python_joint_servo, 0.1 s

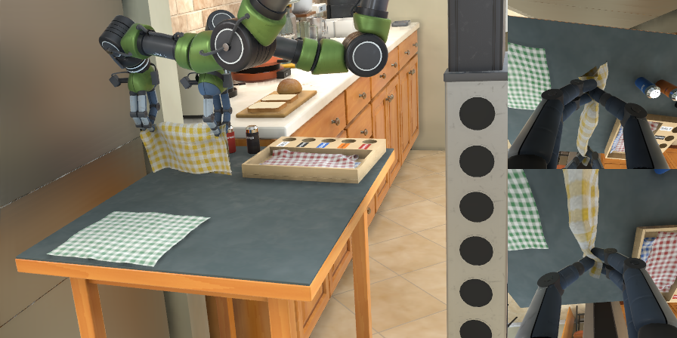R joints -22 7 104 36 -92 121, 468 9 163, 0 0 -100, -2 -100 0, 0, tips 0 -5 142, 12 6 145, -12 8 145. L joints -14 35 65 38 -88 106, 654 7 173, 0 0 -100, 0 -100 0, 0, tips 0 4 142, 12 -2 144, -12 -6 145. Torso joints 786. Base. Camera -188 1393 525, 37 -88 -29, -93 -36 -9
right.servo_j([-0.393, 0.119, 1.816, 0.632, -1.600, 2.114])
right.gripper.move(0.000)
right.move_thumb(0.000, -0.005, 0.142)
right.move_index(0.012, 0.006, 0.145)
right.move_middle(-0.012, 0.008, 0.145)
left.servo_j([-0.247, 0.603, 1.127, 0.668, -1.535, 1.858])
left.gripper.move(0.000)
left.move_thumb(0.000, 0.004, 0.142)
left.move_index(0.012, -0.002, 0.144)
left.move_middle(-0.012, -0.006, 0.145)
torso.move(0.786)
base.move(0.000, 0.000, 0.000)

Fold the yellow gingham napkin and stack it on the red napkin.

right.servo_j([-0.393, 0.114, 1.799, 0.632, -1.584, 2.102])
right.move_thumb(0.000, 0.007, 0.136)
right.move_index(0.012, -0.004, 0.141)
right.move_middle(-0.012, -0.004, 0.140)
left.servo_j([-0.247, 0.602, 1.111, 0.669, -1.521, 1.846])
left.move_thumb(0.000, -0.007, 0.136)
left.move_index(0.012, 0.005, 0.140)
left.move_middle(-0.012, 0.006, 0.140)
torso.move(0.808)
